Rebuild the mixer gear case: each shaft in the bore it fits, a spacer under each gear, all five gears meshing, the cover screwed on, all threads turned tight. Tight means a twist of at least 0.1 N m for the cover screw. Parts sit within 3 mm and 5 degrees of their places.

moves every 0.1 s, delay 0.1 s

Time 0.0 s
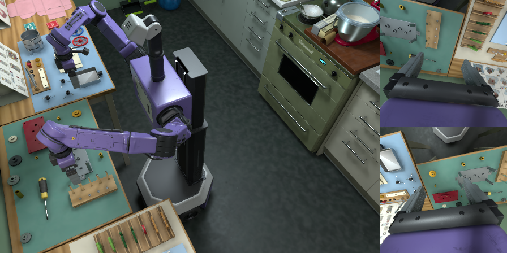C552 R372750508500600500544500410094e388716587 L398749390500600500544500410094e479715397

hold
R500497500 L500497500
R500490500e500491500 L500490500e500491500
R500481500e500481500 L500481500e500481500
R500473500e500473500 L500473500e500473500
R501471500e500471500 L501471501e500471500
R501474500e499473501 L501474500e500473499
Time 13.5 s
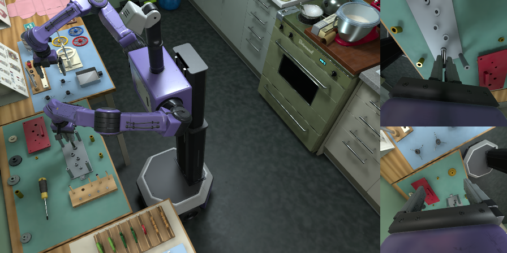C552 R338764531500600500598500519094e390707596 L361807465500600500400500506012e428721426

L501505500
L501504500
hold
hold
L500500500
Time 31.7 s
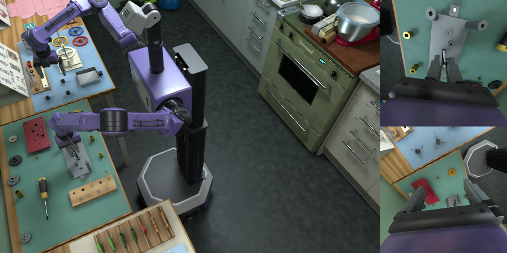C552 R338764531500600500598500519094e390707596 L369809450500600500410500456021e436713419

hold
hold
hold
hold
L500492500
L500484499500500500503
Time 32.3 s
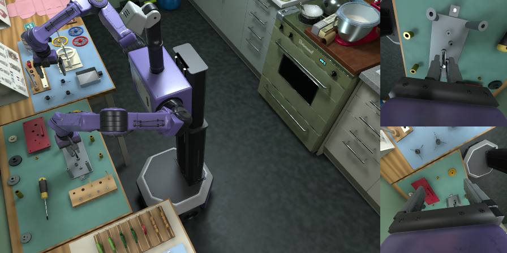C552 R338764531500600500598500519094e390707596 L369809450500600500410500456021e436713419

L503471497e512489495
L509464494e518485491
L522468486
L534479477
L545490470
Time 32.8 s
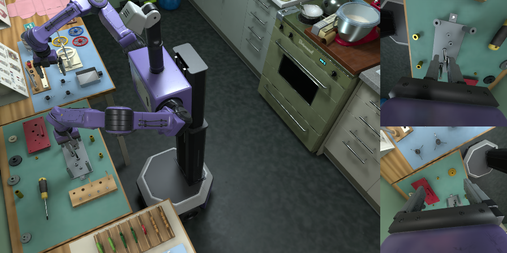C552 R338764531500600500598500519094e390707596 L373797447499600500410500456024e442708417

L551497466
L554500464
L554501464e551496469
L554501464
L553502464
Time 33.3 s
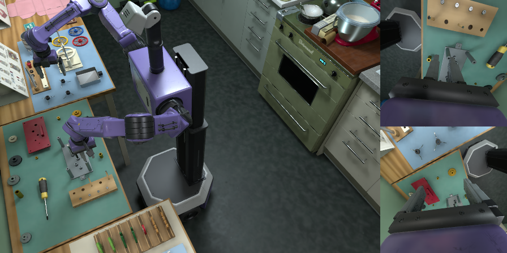C552 R338764531500600500598500519094e390707596 L393796433499600500410499456024e461703405

L547507469
L538512475
L524515485
L512514492
L504509497
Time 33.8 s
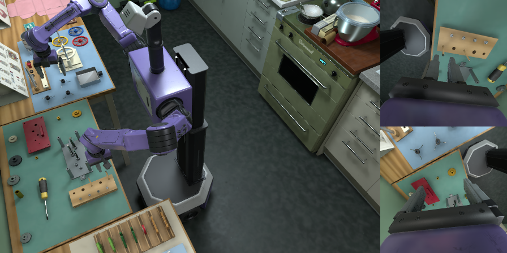C552 R338764530500600500598500519094e390707596 L410799422499600501410499456024e479705396

hold
hold
hold
L501504500
L500509500
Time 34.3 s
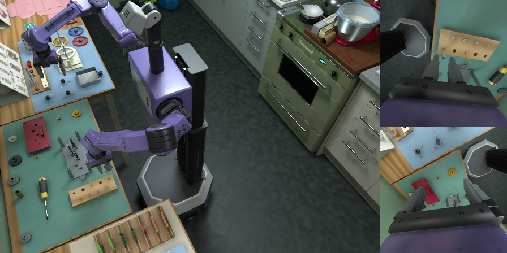C552 R338764531500600500598500519094e390707596 L410801421500600500410500456024e479705395

L500516500e493507496
L500520500
L500520500
L500516500
hold
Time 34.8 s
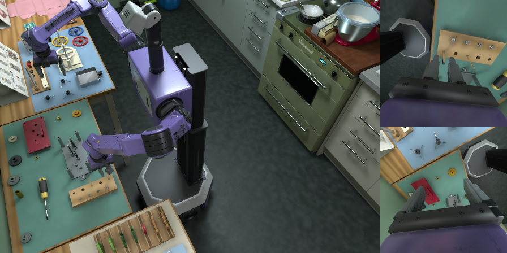C552 R338764531500600500598500519094e390707596 L410808421500600500410500456024e476708394

hold
hold
L501500500
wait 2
L500500500500500500476
hold
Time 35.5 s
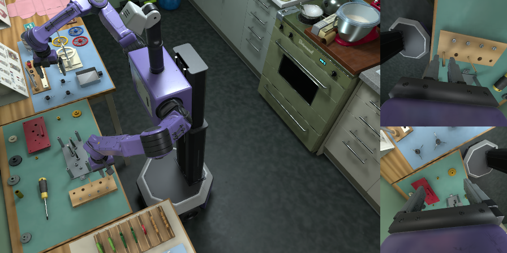C552 R338764531500600500598500519094e390707596 L410809421500600500410500456024e475708394

hold
hold
L500496500
L500489500
L498476501
L495462503
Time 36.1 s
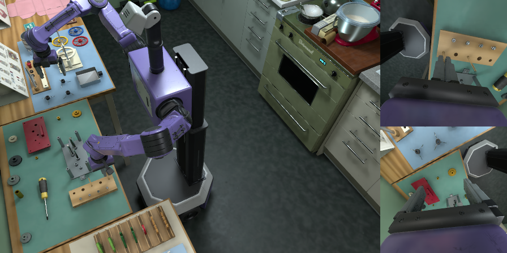C552 R338764531500600500598500519094e390707596 L410808421500600500410500456005e476708394

L486455507e505487510
L473456513e490487514
L461463518
L452469522
L447476525
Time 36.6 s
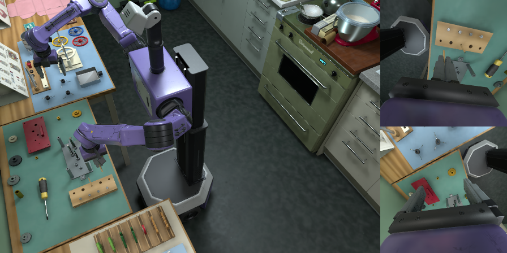C552 R339764531500600500598500519094e390707596 L403792425500600500410500456005e475703399

L445483527
L445495527
L447510526
L452524523
L458534519e456524516
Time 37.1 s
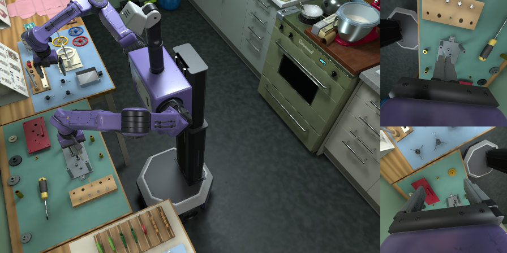C552 R338764531500600500598500519094e390707596 L381786436501600500410501456005e455702410

L469534514
L481528508
L491518503
hold
hold
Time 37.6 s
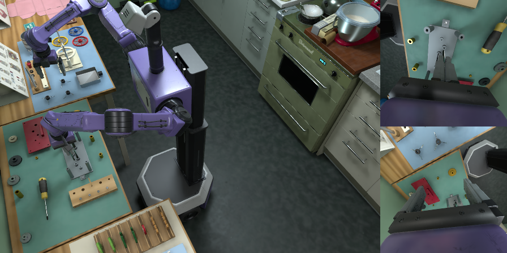C552 R338764531500600500598500519094e390707596 L368798442500600500410500456005e441710416

hold
hold
L500507499
L501514499
L501518499
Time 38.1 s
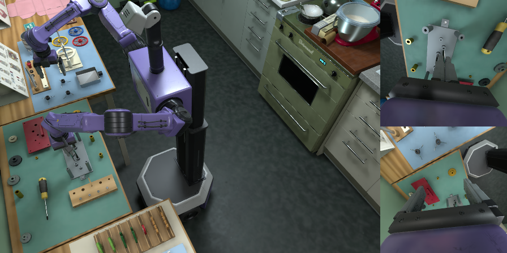C552 R338764531500600500598500519094e390707596 L368800441500600500410500456005e441710416

L501518500
L500514500
L500510500
L500505500
hold
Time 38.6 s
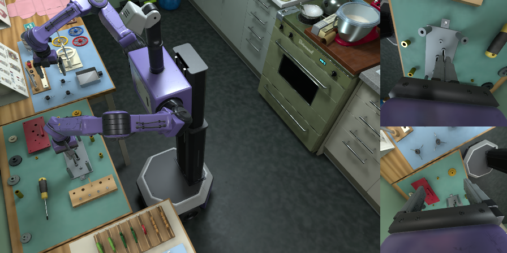C552 R338764531500600500598500519094e390707596 L368806441500600500410500456005e439713416

hold
hold
L500502500
L500504500
L500506500
L500506500
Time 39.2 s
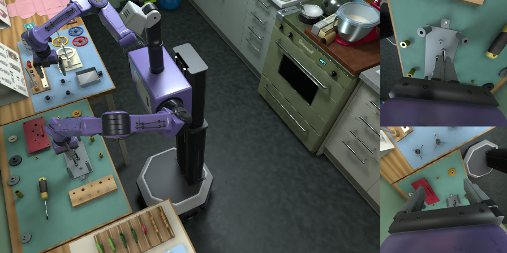C552 R338764531500600500598500519094e390707596 L368807441500600500410500456005e438713416

hold
hold
hold
L500500500500500500514
hold
hold
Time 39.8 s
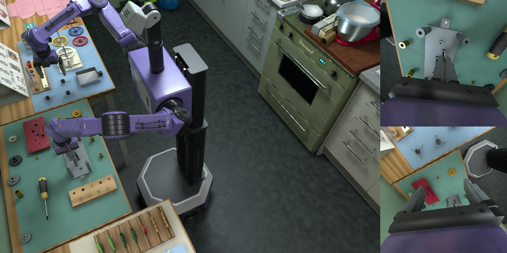C552 R338764531500600500598500519094e390707596 L368809441500600500410500456007e438714416

hold
L501500500
hold
hold
hold
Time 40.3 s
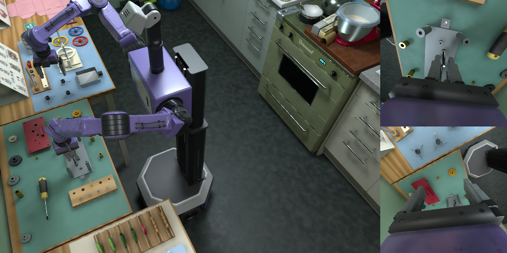C552 R338764531500600500598500519094e390707596 L369809441500600500410500456019e438714416

L500494500
L500486500
L500472500
L500463500e511488498
L500464500
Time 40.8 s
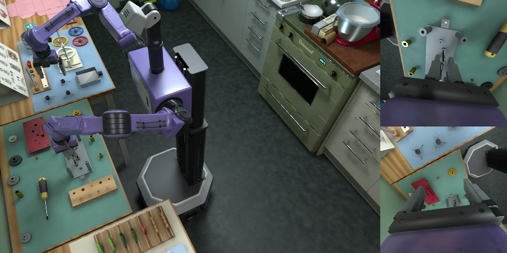C552 R338764531500600500598500519094e390707596 L368803441500600500410500456019e439712416

L500472500
L500484500
hold
hold
hold
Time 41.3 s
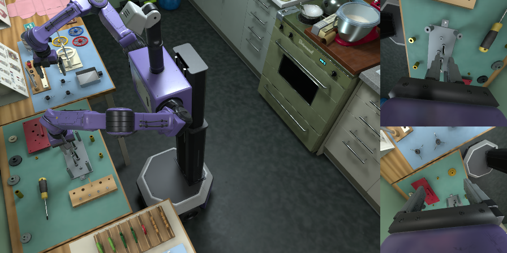C552 R338764531500600500598500519094e390707596 L368794441500600500410500456019e442709415

B501500500
B510500500
B525500500
B540500500
B549500501
B550500501
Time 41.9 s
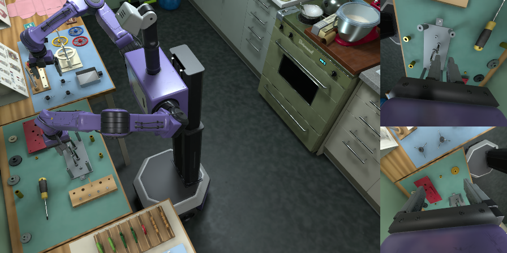C552 R332764528499600500598501519094e383707593 L362793438499600500410499456019e435708412

B541500501
B524500500
hold
hold
hold
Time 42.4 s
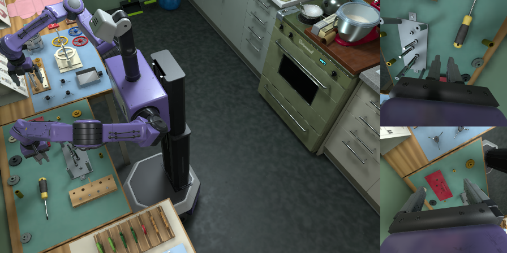C552 R314765519501600501598499520094e367707585 L345795429501600501410501456019e420709404

hold
hold
hold
L501499500
hold
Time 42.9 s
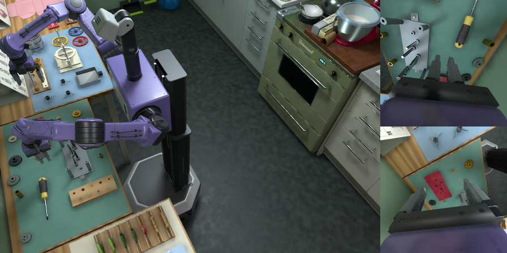C552 R315765519500600500598500519094e368707585 L345795430500600500410500456019e420709404

hold
hold
hold
L508501497500500500503
L520500493
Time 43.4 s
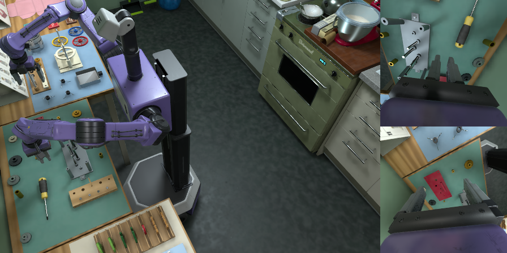C552 R316764519500600500598500519094e368707585 L346794430500600500410500456019e420709404

L538501486
L552502480
L562503476
L566503475e556489471
L568503475e559494472
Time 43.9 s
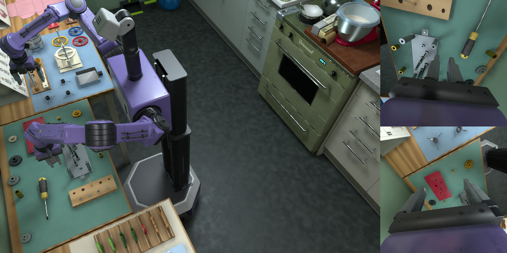C552 R316764519500600500598500519094e368707585 L361795424499600500410499456022e432704397

L567504475e561499473
L561508477e555503478
L552512481e546506482
L535515488e527507488
L520515494
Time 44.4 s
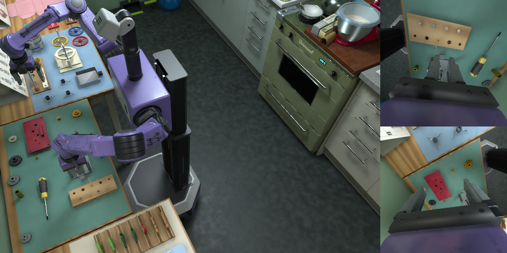C552 R316764519500600500598500519094e368707585 L387797414499600500410499456022e456703386

L508511498
hold
hold
hold
hold
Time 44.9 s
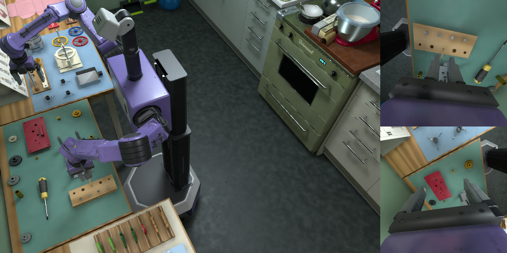C552 R316764519500600500598500519094e368707585 L392801413500600500410500456022e460704384

L500503501497500500500
L501506502495500501500
L501513503494500501500
L501519503496500501500
L501520502
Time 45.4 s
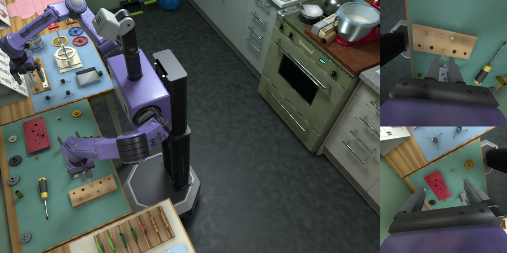C552 R316764519500600500598500519094e368707585 L392803413499600496410497456022e457703386

L501517500499500501500
L501510499
hold
hold
L500500501
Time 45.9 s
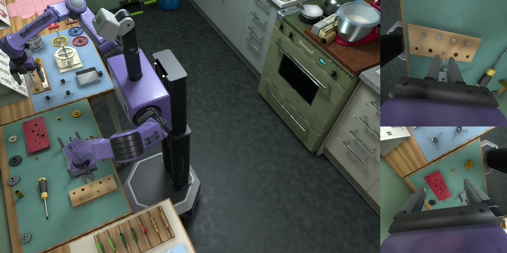C552 R316764519500600500598500519094e368707585 L393809413498600494410496456022e453703387

hold
hold
L500500500500500500478
hold
hold
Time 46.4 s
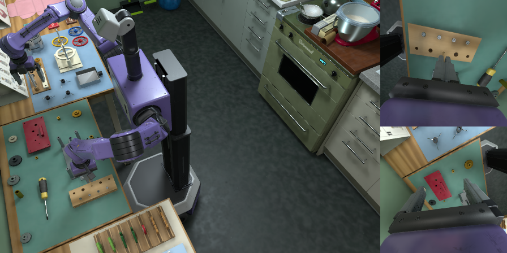C552 R316764519500600500598500519094e368707585 L393810413498600494410496456004e453703387

hold
L500496500
L500489500
L499478501e513496501
L497466504e516493503
L490463512501500499500e507491507
